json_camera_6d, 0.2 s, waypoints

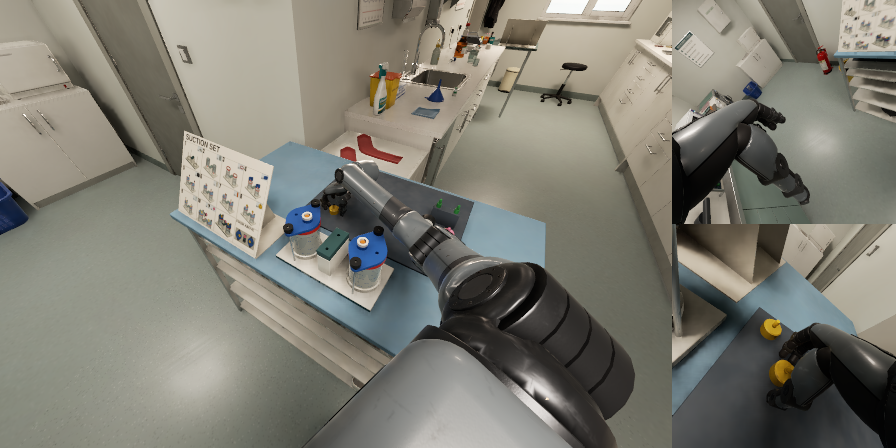R -6 -56 913, 0 70 71, -80 -43 43, 53, tips 17 12 124, 27 82 124, 6 81 124, -13 41 67. L -577 248 71, 0 71 71, 62 56 -56, 96, tips 17 13 122, 29 -106 123, 6 -107 125, -18 -107 121. Base. Head -38 45. Camera 629, 0 -71 -71
{"right": {"position": [-0.006, -0.056, 0.913], "rotation": [-0.604, 0.568, -0.559, -0.797, -0.428, 0.426], "gripper": 0.053, "thumb": [0.017, 0.012, 0.124], "index": [0.027, 0.082, 0.124], "middle": [0.006, 0.081, 0.124], "ring": [-0.013, 0.041, 0.067]}, "left": {"position": [-0.577, 0.248, 0.071], "rotation": [0.787, -0.436, 0.436, 0.617, 0.556, -0.557], "gripper": 0.096, "thumb": [0.017, 0.013, 0.122], "index": [0.029, -0.106, 0.123], "middle": [0.006, -0.107, 0.125], "ring": [-0.018, -0.107, 0.121]}, "base": [0.000, 0.000, 0.000], "head": [-0.665, 0.785]}

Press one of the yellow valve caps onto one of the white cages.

{"right": {"position": [-0.006, -0.056, 0.914], "rotation": [-0.599, 0.567, -0.565, -0.801, -0.425, 0.423], "gripper": 0.044, "thumb": [0.017, 0.017, 0.124], "index": [0.026, 0.077, 0.124], "middle": [0.006, 0.076, 0.124], "ring": [-0.013, 0.041, 0.067]}, "left": {"position": [-0.576, 0.248, 0.071], "rotation": [0.787, -0.436, 0.436, 0.617, 0.556, -0.557], "gripper": 0.096, "thumb": [0.017, 0.013, 0.122], "index": [0.029, -0.106, 0.123], "middle": [0.006, -0.107, 0.125], "ring": [-0.018, -0.107, 0.121]}, "base": [0.000, 0.000, 0.001], "head": [-0.649, 0.786]}
